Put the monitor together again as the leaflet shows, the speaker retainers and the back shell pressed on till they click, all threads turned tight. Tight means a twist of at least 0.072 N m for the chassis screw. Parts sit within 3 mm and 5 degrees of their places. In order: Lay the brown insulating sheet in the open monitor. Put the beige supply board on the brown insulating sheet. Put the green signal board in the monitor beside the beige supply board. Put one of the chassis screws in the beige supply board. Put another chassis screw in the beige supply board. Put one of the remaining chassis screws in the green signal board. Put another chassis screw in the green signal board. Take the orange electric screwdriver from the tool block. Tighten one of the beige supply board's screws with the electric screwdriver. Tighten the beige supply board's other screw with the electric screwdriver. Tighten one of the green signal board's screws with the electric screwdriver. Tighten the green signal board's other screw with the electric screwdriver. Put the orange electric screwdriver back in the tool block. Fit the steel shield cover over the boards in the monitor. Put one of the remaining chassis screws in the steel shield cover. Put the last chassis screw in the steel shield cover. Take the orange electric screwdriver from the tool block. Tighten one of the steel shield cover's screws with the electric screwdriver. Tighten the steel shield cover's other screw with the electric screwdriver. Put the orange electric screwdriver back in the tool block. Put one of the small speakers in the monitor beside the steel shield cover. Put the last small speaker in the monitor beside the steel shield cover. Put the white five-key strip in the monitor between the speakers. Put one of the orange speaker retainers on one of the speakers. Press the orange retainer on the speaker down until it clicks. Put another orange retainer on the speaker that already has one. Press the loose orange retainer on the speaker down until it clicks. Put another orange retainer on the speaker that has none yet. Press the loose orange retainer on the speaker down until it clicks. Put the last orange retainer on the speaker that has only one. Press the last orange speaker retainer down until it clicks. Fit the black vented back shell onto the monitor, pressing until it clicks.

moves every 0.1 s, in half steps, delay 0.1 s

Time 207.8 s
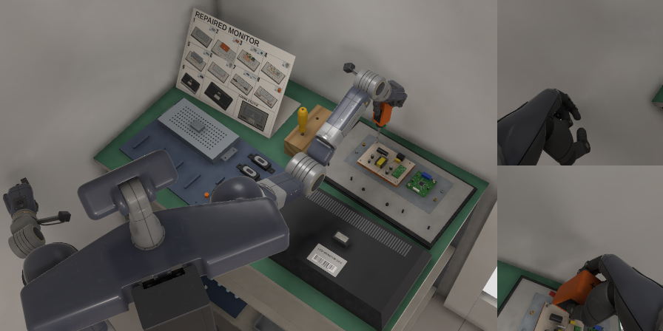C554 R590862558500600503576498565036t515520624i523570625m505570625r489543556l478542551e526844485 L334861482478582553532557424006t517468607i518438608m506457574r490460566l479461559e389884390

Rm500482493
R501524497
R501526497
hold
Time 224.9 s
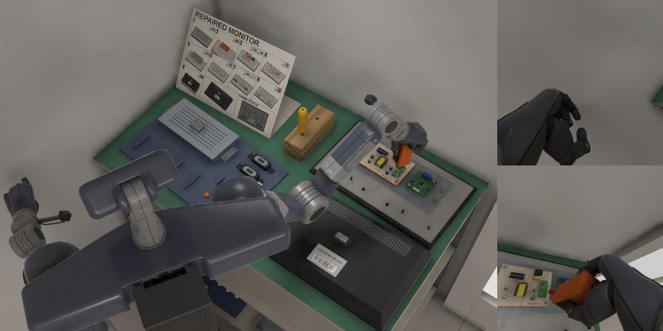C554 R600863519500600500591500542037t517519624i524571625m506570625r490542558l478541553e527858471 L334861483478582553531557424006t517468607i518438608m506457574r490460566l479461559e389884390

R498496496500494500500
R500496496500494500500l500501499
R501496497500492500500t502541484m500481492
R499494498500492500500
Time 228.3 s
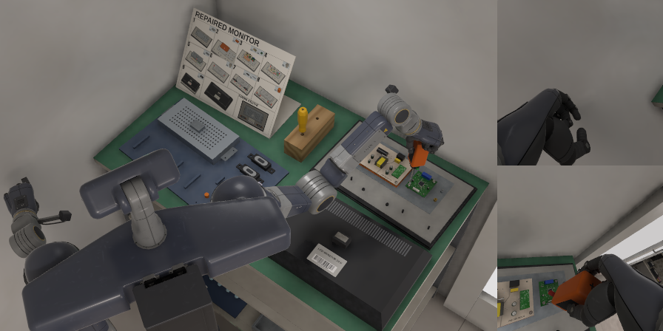C554 R610858515499600499599501515036t515520624i524570626m507570625r490543556l478542551e532850474 L334861483478582553531557424006t517468607i518438608m506457574r490460566l479461559e389884390

R498510501
R497506499
R499502498
hold
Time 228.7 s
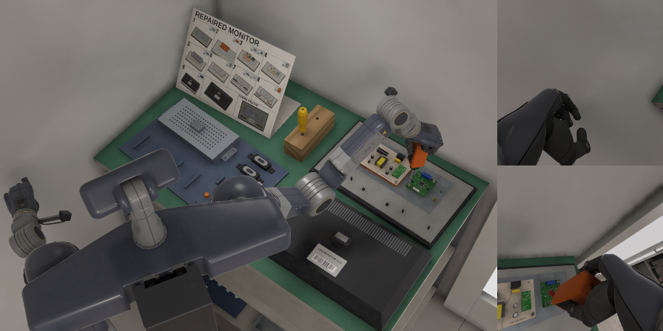C554 R610860516500600501599500515036t515520624i524570626m507570625r490543556l478542551e531852474 L334861483478582553531557424006t517468607i518438608m506457574r490460566l479461559e389884390

R498496496
hold
hold
R498502496
R498506496
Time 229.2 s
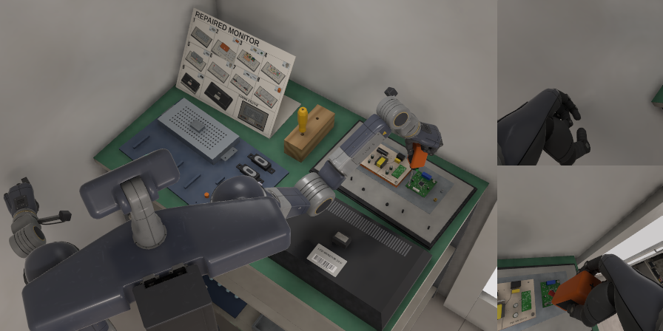C554 R610861516500600501599500515036t515520624i524570626m507570625r490543556l478542551e531852473 L334861483478582553531557424006t517468607i518438608m506457574r490460566l479461559e389884390

R499510498
R499510498
R498514496500500500500
R498516496t505540485
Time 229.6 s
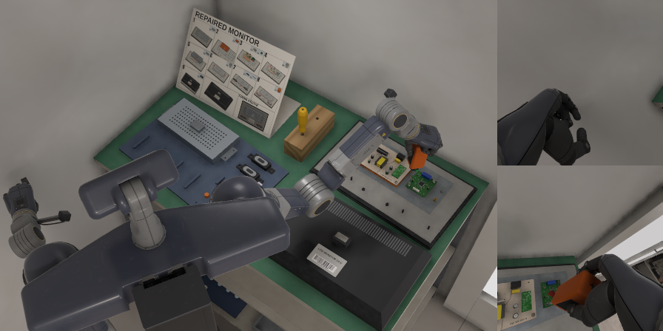C554 R610862516501600501599499515036t515520624i524570626m507570625r490543556l478542551e530853473 L334861483478582553532557424006t517468607i518438608m506457574r490460566l479461559e389884390

R499518498
hold
R499520498
hold
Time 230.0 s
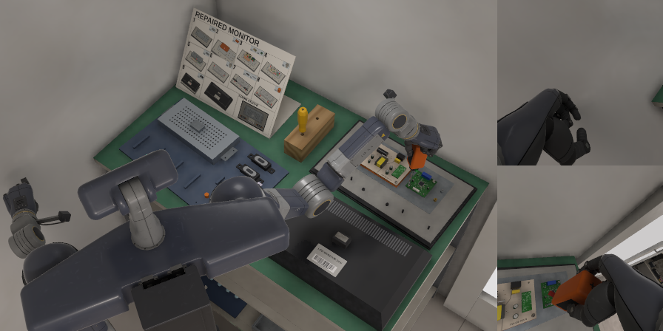C554 R610862516501600502599499515036t515520624i524570626m507570625r490543556l478542551e530853473 L334861483478582553532557424006t517468607i518438608m506457574r490460566l479461559e389884390

hold
hold
R501522497
hold
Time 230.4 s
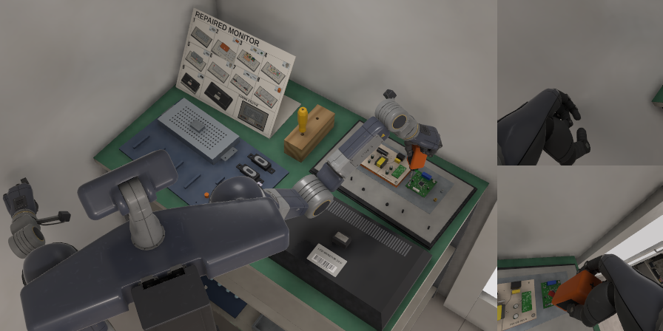C554 R610862516501600502599499515036t515520624i524570626m507570625r490543556l478542551e530853473 L334862483478582553532557424006t517468607i518438608m506457574r490460566l479461559e389884390

hold
R499522498
hold
R499524498
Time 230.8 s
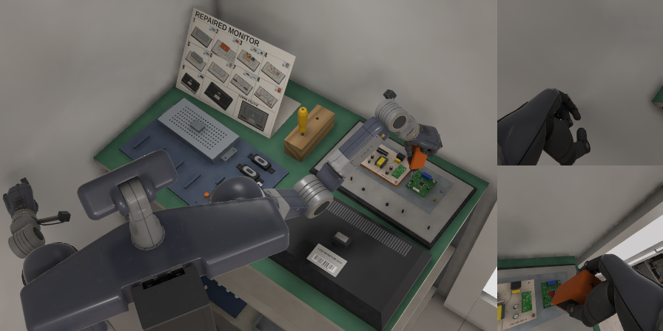C554 R610862516501600502599499515036t515520624i524570626m507570625r490543556l478542551e530853473 L334862483478582553532557424006t517468607i518438608m506457574r490460566l479461559e389884390

hold
hold
hold
hold
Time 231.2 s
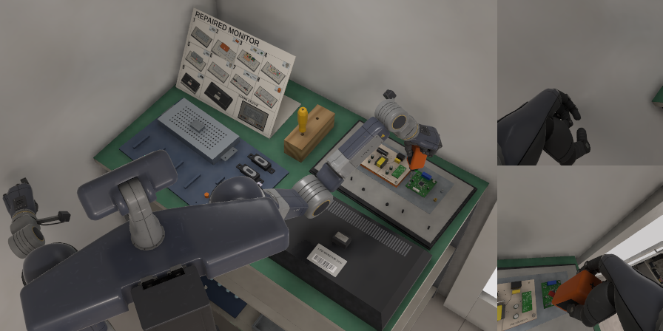C554 R610863516501600502599499515036t515520624i524570626m507570625r490543556l478542551e530853473 L334862483478582553532557424006t517468607i518438608m506457574r490460566l479461559e389884390

R500524496
hold
hold
hold
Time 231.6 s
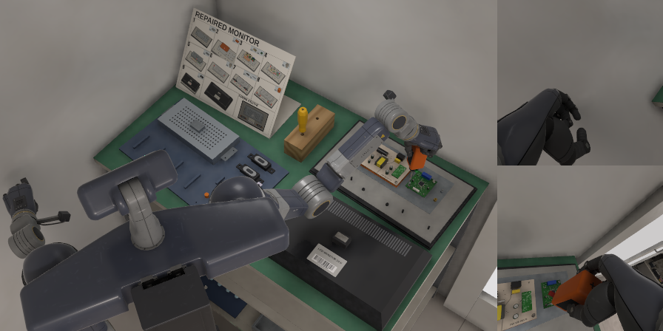C554 R610863516501600502599499515036t515520624i524570626m507570625r490543556l478542551e530854473 L334862483478582553532557424006t517468607i518438608m506457574r490460566l479461559e389884390

hold
hold
Rt508541485m498479492
Rt511541485i496482494
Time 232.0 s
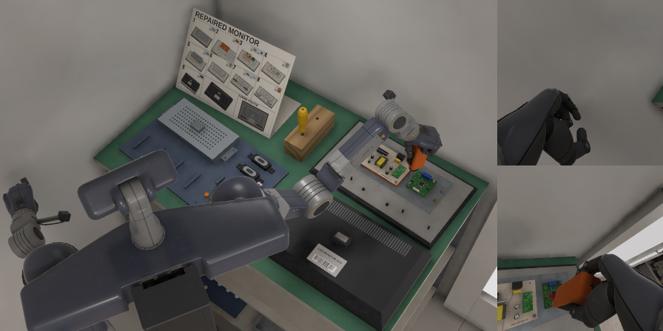C554 R610863516501600502599499517035t510519624i525568625m508571625r490544555l478542551e530854473 L334861483478582553532557424006t517468607i518438608m506457574r490460566l479461559e389884390

hold
Rt514541485
hold
R501518493
R501512493t515542484
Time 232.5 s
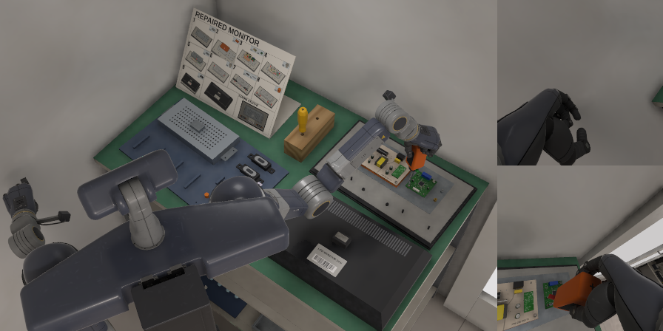C554 R610863516501600503598499518036t510519624i525568625m508571625r490544555l478542551e530854473 L334861483478582553532557424006t517468607i518438608m506457574r490460566l479461559e389884390

R501506493
R501500493
hold
Rt516542484i496482494
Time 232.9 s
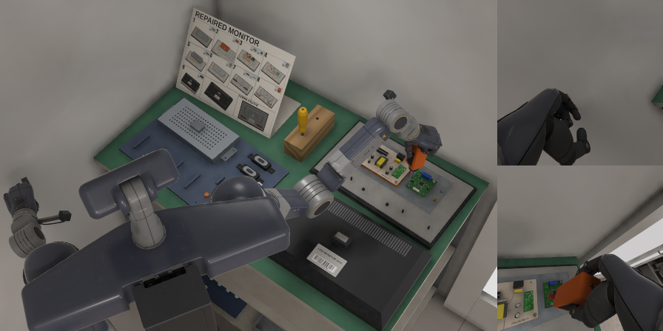C554 R610863516500600502598500518036t511519624i525568625m508571625r490543555l478542551e530853473 L334861483478582553532557424006t517468607i518438608m506457574r490460566l479461559e389885390

hold
Rt517542484
Rt517539485i497483494m497480492
R499500494497502499500t518532490i497487496m497484494
R499500494497496499500t515524494i497491497m497487496
R499500494496490500500t512520496i497492498m498489497
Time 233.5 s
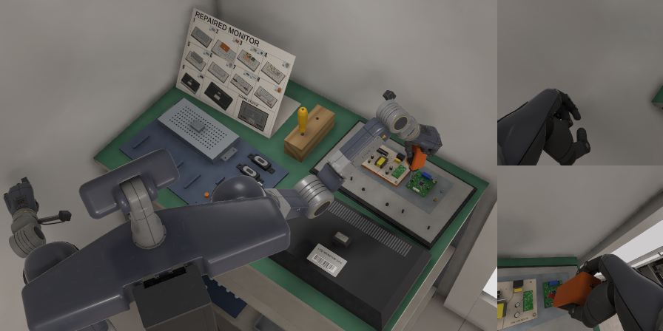C554 R610863516500600502598499520036t512519624i524569625m507571625r490543556l478542551e530853473 L334861483478582553531557424006t517468607i518438608m506457574r490460566l479461559e389884390

R499500494496484500500t510516497i498493498m498491497
R499500494497480499500t508514498i499494499m499492498
R497500495498480501500t506512498i499494499m499493498
R496500495498484501500t505511499i499495499m499494499
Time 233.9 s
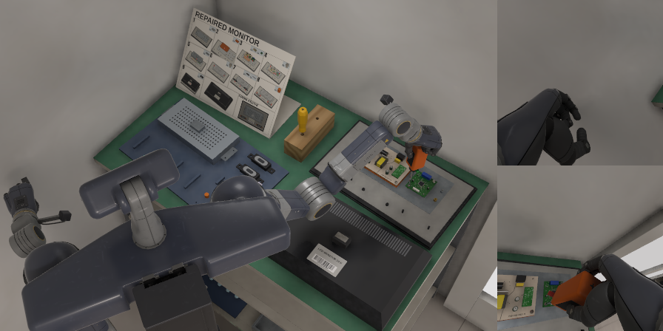C554 R610863516501600500594499534038t516518624i524570626m506571625r490543556l478542551e531854471 L334861483478582553531557424006t517468607i518438608m506457574r490460566l479461559e389884390

R496500497498488501500t503510499
Rm500496499r500500501
Rt501510499l501499501
Ri500495499
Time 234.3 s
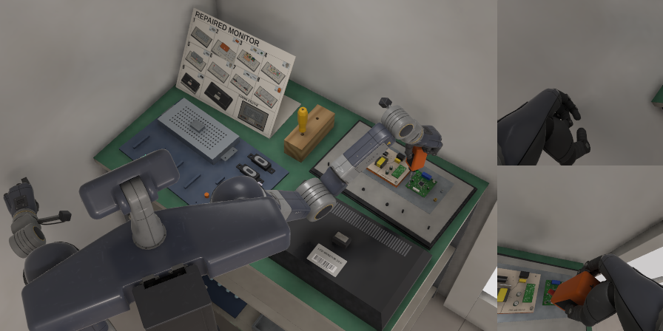C554 R610863515500600499591500541038t518518625i523571626m506570626r490543556l478542551e531854471 L334861483478582553531557424006t517468607i518438608m506457574r490460566l479461559e389884390

Rt500509499r500499501
Rt500513498i500494499m500495499r500499502l501500501
Rt501526494i499488498m500490497l501500502
Rt502539487i498482495m499484494l500500501
R499500498500498500500t503542484i497479493m499481492r500500499
R498498496500494500500t503542484i497478493m499480492r500501498l500500499
R500496496500494500500l500501498
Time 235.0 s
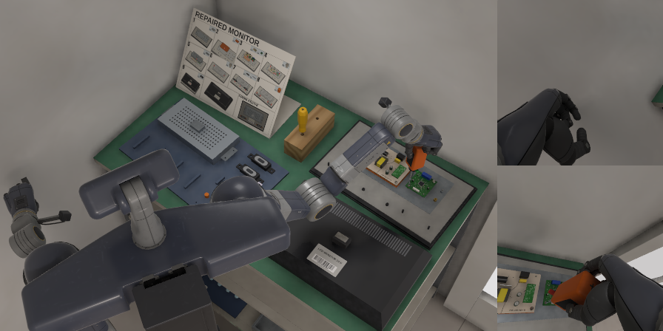C554 R609863516500600499591500541036t517519625i523570626m506570625r490542558l478541553e531854471 L334861483478582553531557424006t517468607i518438608m506457574r490460566l479461559e389884390

R500496496500494500500t502541484
R499494498500492500500
R499494498500492500500
R498492496500494500500
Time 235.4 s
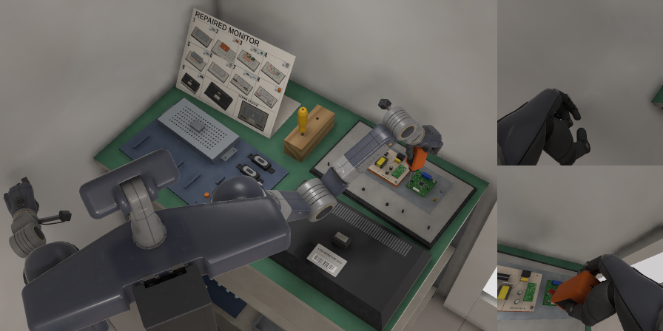C554 R610863516500600499589500546036t517520625i523571626m505570625r490543557l478542551e532854470 L334861483478582553531557424006t517468607i518438608m506457574r490460566l479461559e389884390

R498490496500494500500
R498484496
R498478496t501541484r499500499
hold
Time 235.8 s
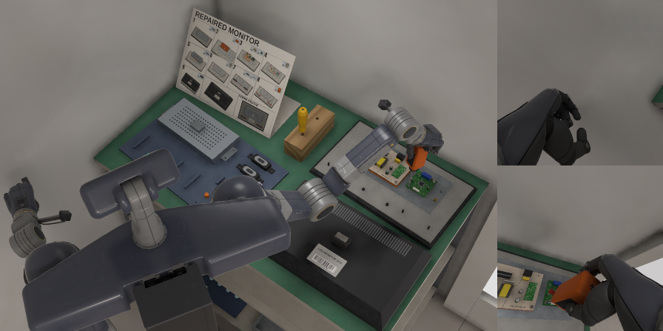C554 R610862516500600499587501550036t517520625i523571626m505570625r490543556l478542551e532853470 L334861483478582553531557424006t517468607i518438608m506457574r490460566l479461559e389884390

hold
hold
hold
R501482497
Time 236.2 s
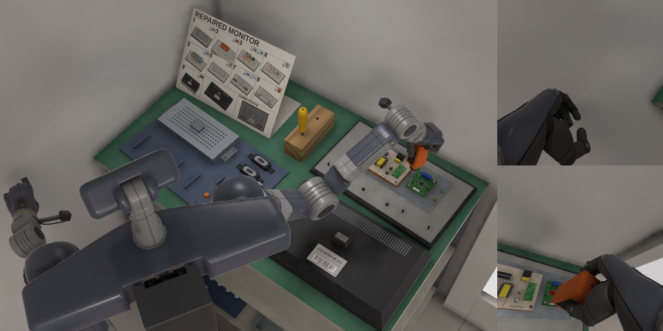C554 R610860515500600499587501550036t516520625i523571626m505570626r489543556l478542551e533852470 L334861483478582553531557424006t517468607i518438608m506457574r490460566l479461559e389884390

R506466499500504500500t501541484i499478493
R520456499500514500500
R536454501502524499500
R555464503502530499500
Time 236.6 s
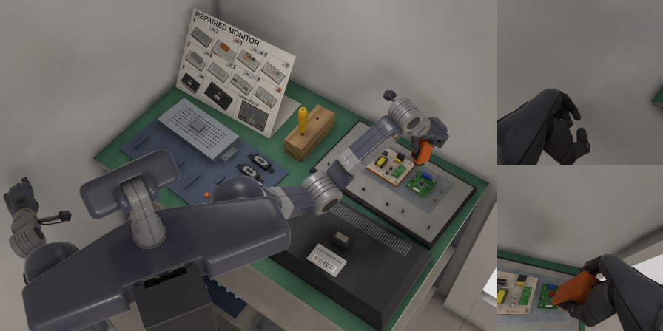C554 R613854516500600499590501544036t514520624i524570626m506571626r489543556l478542551e535848472 L334861483478582553531557424006t517468607i518438608m506457574r490460566l479461559e389884390

R566480504500532500500
R563506503500532500500
R552524502501528497500
R531530500501518497500
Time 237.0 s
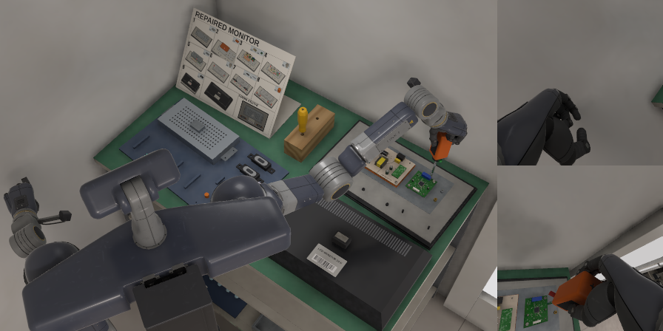C554 R626853517499600499598501522036t513520624i524570626m506571626r489543556l478542551e541835474 L334861483478582553531557424006t517468607i518438608m506457574r490460566l479461559e389884390

R515526499
R503514496
R498502496500502500500t505541484
hold
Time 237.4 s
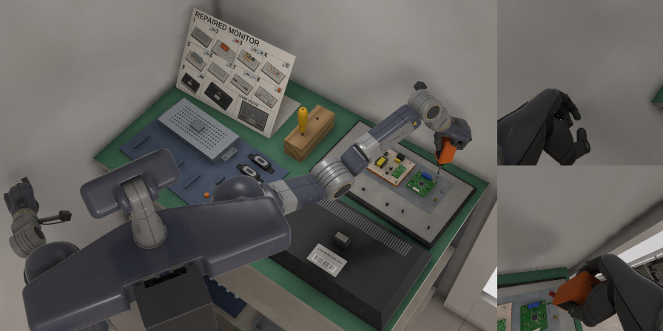C554 R630858518500600499599501516036t513520624i524570626m506571626r489543556l478542551e542834474 L334861483478582553531557424006t517468607i518438608m506457574r490460566l479461559e389884390

hold
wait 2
R498496496
R496494497502498499500
R496492502504494500500
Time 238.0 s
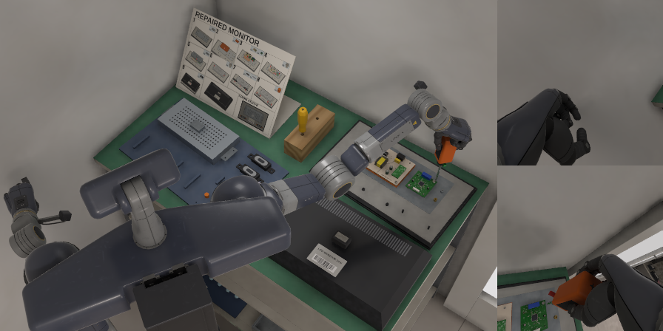C554 R630858518500600499599501516036t514520624i524570626m506571626r489543556l478542551e542834474 L334861483478582553531557424006t517468607i518438608m506457574r490460566l479461559e389884390

hold
hold
hold
Rt506541484
hold
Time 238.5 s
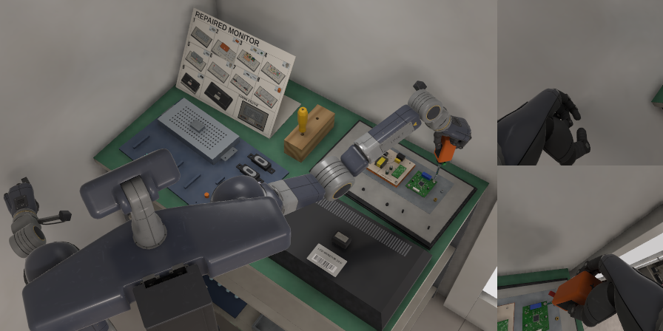C554 R629858518499600501598501518036t514520624i524570626m506571626r489543556l478542551e542834474 L334861483478582553531557424006t517468607i518438608m506457574r490460566l479461559e389884390

hold
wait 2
R496494497
hold
hold
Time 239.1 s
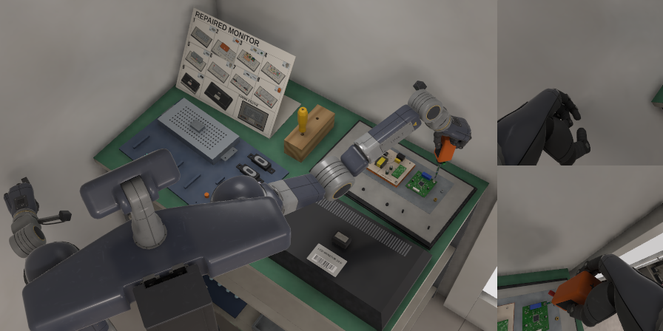C554 R629857518499600501598501518036t515520625i524570626m506570626r489543556l478542551e542834474 L334861483478582553531557424006t517468607i518438608m506457574r490460566l479461559e389884390

hold
R499504498
R499510498
R499510498
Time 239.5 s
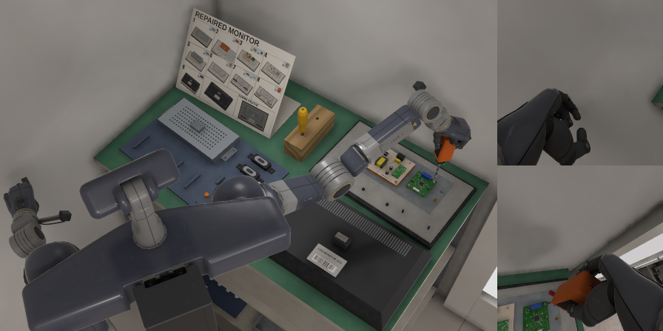C554 R629858519499600501598501518036t515520625i524570626m506570626r489543556l478542551e542834474 L334861483478582553531557424006t517468607i518438608m506457574r490460566l479461559e389884390

R498508496
hold
R498498496
R499494498500498500500
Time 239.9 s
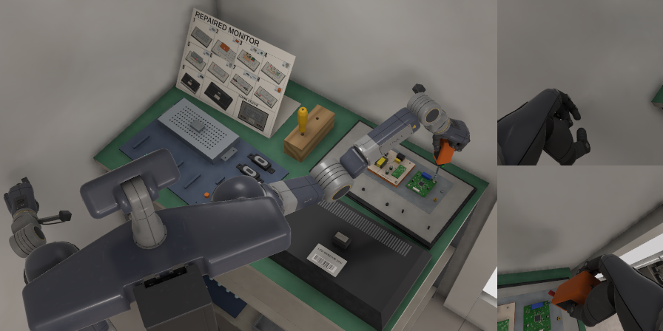C554 R629861519499600500598501518036t515520625i524570626m506570626r489543556l478542551e542836474 L334861483478582553531557424006t517468607i518438608m506457574r490460566l479461559e389884390

hold
hold
hold
R498502496
R498508496
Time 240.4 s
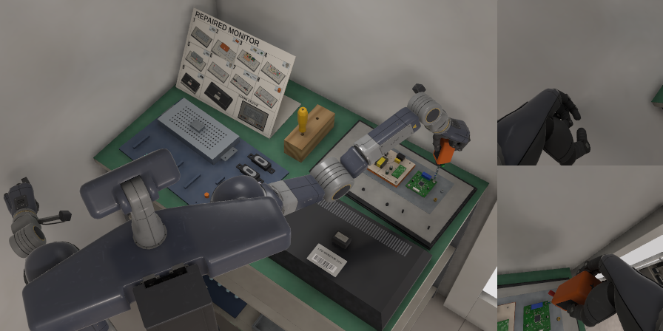C554 R629861519499600500598501519036t515520625i524570626m506570626r489543556l478542551e542835474 L334861483478582553531557424006t517468607i518438608m506457574r490460566l479461559e389884390

R498510496
R496510497
R496514497
R498516496
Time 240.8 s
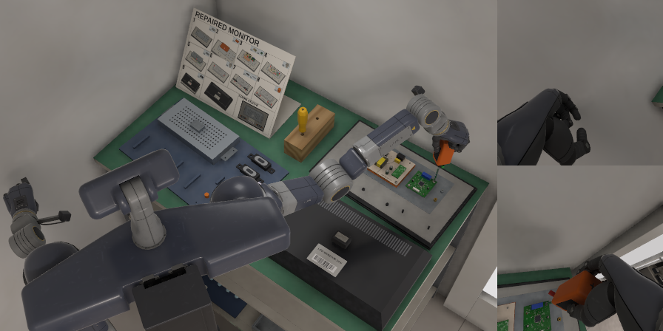C554 R629862519500600501598500519036t515520624i524570626m506570626r489543556l478542551e541836473 L334861483478582553532557424006t517468607i518438608m506457574r490460566l479461559e389884390

R498518496
R498520496
R497522499
hold
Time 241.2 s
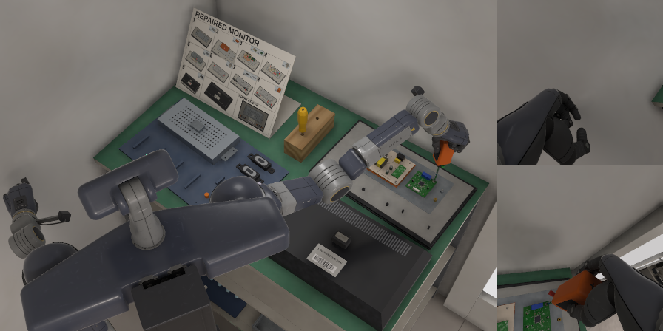C554 R629862519500600501598499519036t515520624i524570626m506570626r489543556l478542551e541836473 L334861483478582553532557424006t517468607i518438608m506457574r490460566l479461559e389884390

R498524496
R498524496
R498524496
hold
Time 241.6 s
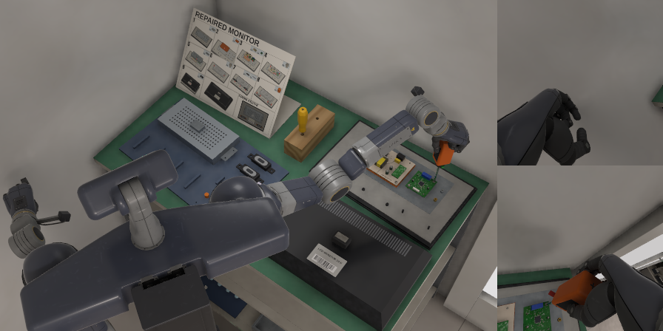C554 R629862519500600501598499519036t515520624i524570626m506570625r489543556l478542551e541837473 L334862483478582553532557424006t517468607i518438608m506457574r490460566l479461559e389884390

R498526496
hold
hold
R499526498
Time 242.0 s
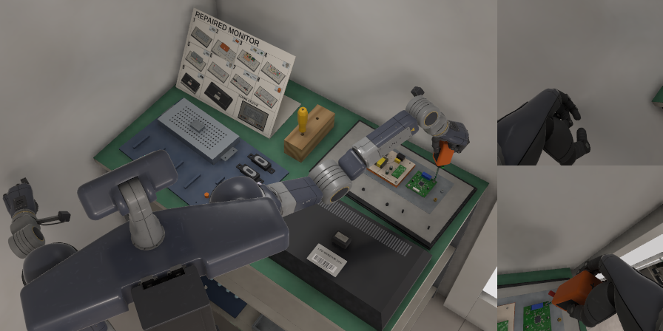C554 R629863519501600501598499519036t515520624i524570626m506570625r489543556l478542551e541837473 L334862483478582553532557424006t517468607i518438608m506457574r490460566l479461559e389884390

hold
R496526497
R496526497
hold
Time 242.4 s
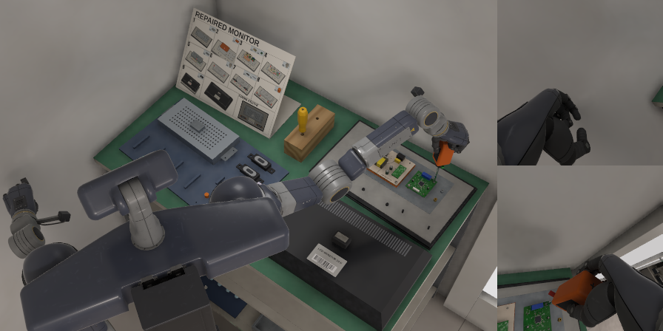C554 R629863519501600501598499519036t515520624i524570626m506570625r489543556l478542551e541837473 L334862483478582553532557424006t517468607i518438608m506457574r490460566l479461559e389884390

R499528498
hold
hold
R498528496
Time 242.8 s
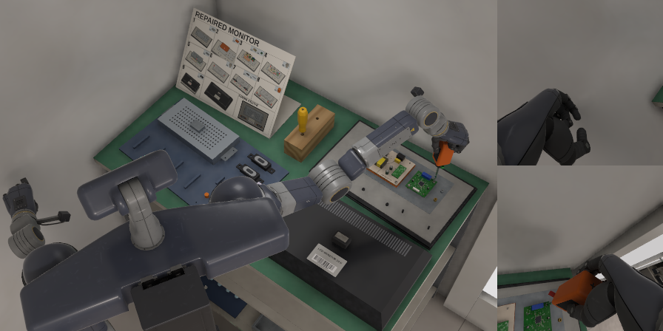C554 R629863519501600501598499519036t514519624i524570625m506570625r489543556l478542551e541837473 L334862483478582553532557424006t517468607i518438608m506457574r490460566l479461559e389884390

hold
Rt509542484
hold
R498528492496504502500t512542485i496482494
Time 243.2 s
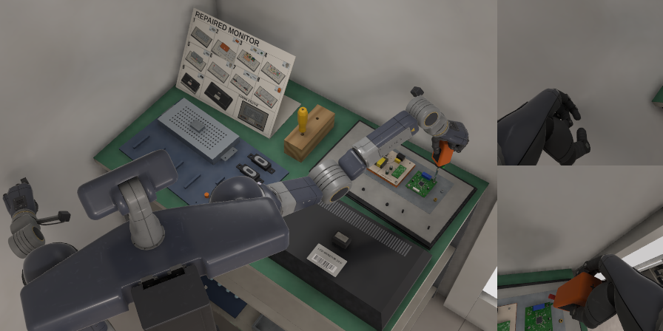C554 R629863520500600502598499521035t509519624i525567625m507571625r489544555l478542551e541837473 L334862483478582553532557424006t517468607i518438608m506457574r490460566l479461559e389884390

hold
Rt514543484
hold
R498522492t515543484
R500516491
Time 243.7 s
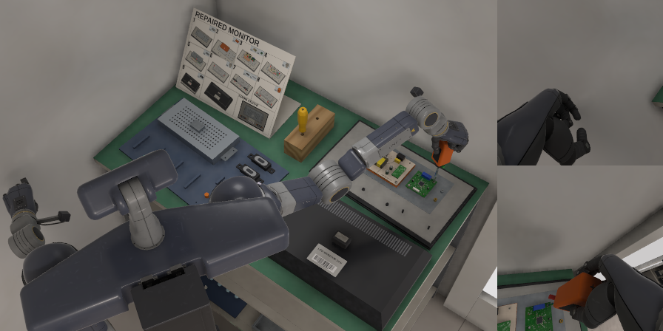C554 R629863520500600502598499521035t509519624i524567625m507570625r489544555l478542551e541837473 L334861483478582553532557424006t517468607i518438608m506457574r490460566l479461559e389884390

R500512491
R500506491t516543484
hold
hold
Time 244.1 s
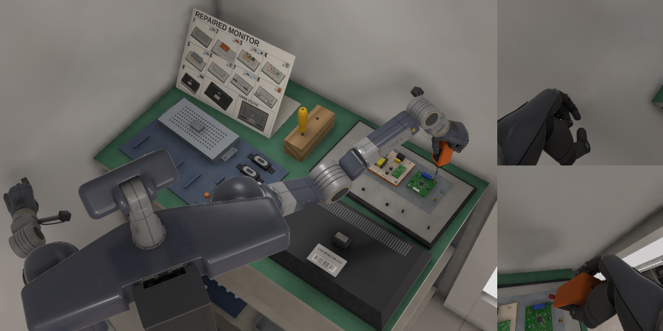C554 R629863520500600502598500521036t510519624i524567625m507571625r489543556l478542551e541837473 L334861483478582553532557424006t517468607i518438608m506457574r490460566l479461559e389884390

R498506492t517543484
hold
Rt518541485i496483494m498481492
R498506492496502502500t518533490i497487496m498484495
R498506492496496502500t515526494i497490497m498488496
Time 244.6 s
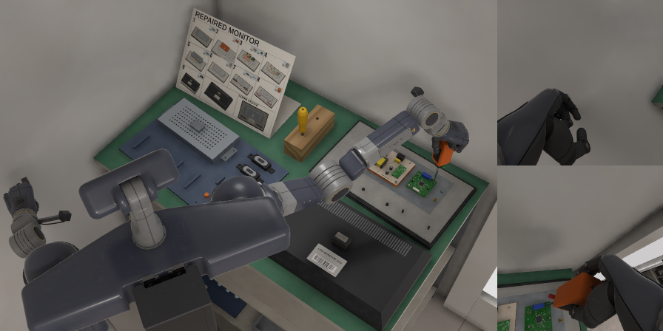C554 R629863519500600501598500522036t511519624i524568625m507571625r489543556l478542551e541837473 L334861483478582553531557424006t517468607i518438608m506457574r490460566l479461559e389884390

R498506492496490500500t513521496i498493498m498490497
R498506492496484500500t510518497i498494499m499491498
R498506492498480501500t508515498i499494499m499492498
R497506493498480501500t506514498i499494499m499493498
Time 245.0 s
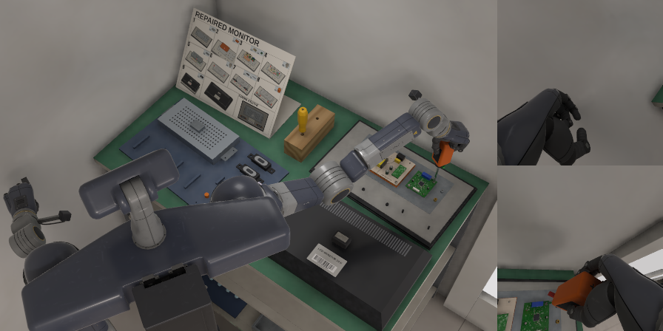C554 R629863519500600500594500534037t515518624i523570626m506571626r489543556l478542551e542837472 L334861483478582553532557424006t517468607i518438608m506457574r490460566l479461559e389884390

R497506493498484501500t505512499i500494499
R497506495499490503500m500495499
R498506496499494503500t502511499i500495499r500500501
Rl501499501
